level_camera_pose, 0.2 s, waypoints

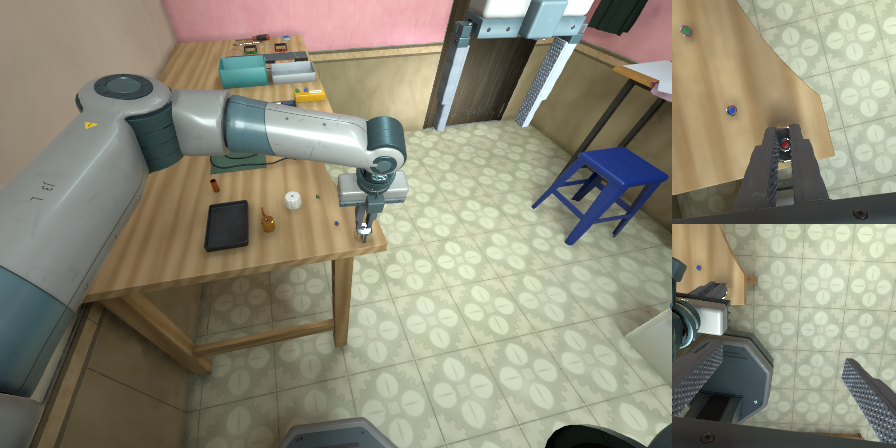R 232 227 427, 0 100 0, 99 0 10, 128. L 65 503 456, -3 97 25, 100 0 10, 13. Camera 1329, 0 74 67, 100 0 0
R558557357500600500599500510128 L516626364497597525600500510013

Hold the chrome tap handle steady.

L516626364497597526600500510028
